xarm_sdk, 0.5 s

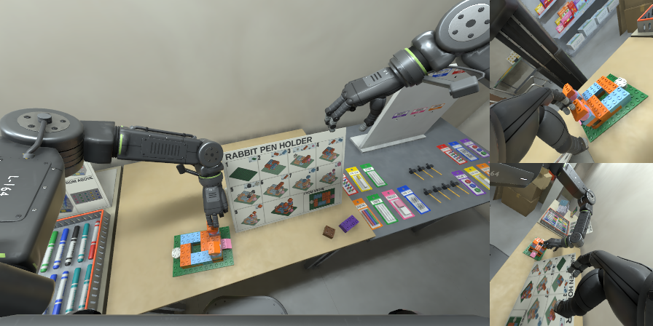R 449 -219 421, 0 0 -100, 6 100 0, 51, tips 13 8 105, 20 71 105, 6 71 105, -8 34 55, -18 33 50. L 381 95 136, 7 2 -100, 98 18 7, 51, tips 13 -8 104, 20 -71 105, 5 -71 105, -8 -34 56, -18 -33 49. Base. Head 0 52. Camera 129 -2 700, 62 0 -78, 0 -100 0
right.set_servo_cartesian([448.9, -219.3, 421.2, 179.8, 0.0, 176.4])
right.set_gripper_position(540)
right.move_thumb(12.8, 7.5, 104.6)
right.move_index(19.6, 71.2, 105.1)
right.move_middle(5.5, 71.5, 105.3)
right.move_ring(-8.4, 33.6, 55.4)
right.move_little(-18.1, 32.6, 49.9)
left.set_servo_cartesian([380.6, 95.3, 135.5, 176.1, -0.2, 100.3])
left.set_gripper_position(533)
left.move_thumb(12.7, -7.8, 104.4)
left.move_index(20.2, -71.1, 105.5)
left.move_middle(5.2, -70.8, 105.4)
left.move_ring(-8.5, -34.0, 55.6)
left.move_little(-18.3, -33.5, 49.2)
base.move(0.0, 0.0, 0.0)
head.move(0.0, 51.6)

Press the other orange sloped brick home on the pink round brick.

right.set_servo_cartesian([448.7, -219.0, 421.7, 179.8, 0.0, 176.4])
right.set_gripper_position(543)
right.move_thumb(13.0, 7.7, 104.6)
right.move_index(20.4, 71.8, 105.4)
right.move_middle(5.5, 71.3, 105.2)
right.move_ring(-8.4, 33.6, 55.6)
right.move_little(-17.5, 32.8, 49.1)
left.set_servo_cartesian([380.2, 97.0, 157.3, 175.0, 0.1, 100.3])
left.set_gripper_position(604)
left.move_thumb(12.7, -3.7, 104.4)
left.move_index(20.3, -76.0, 105.2)
left.move_middle(5.2, -75.8, 105.4)
left.move_ring(-8.5, -34.0, 55.7)
left.move_little(-18.0, -33.4, 49.0)
head.move(0.2, 51.7)
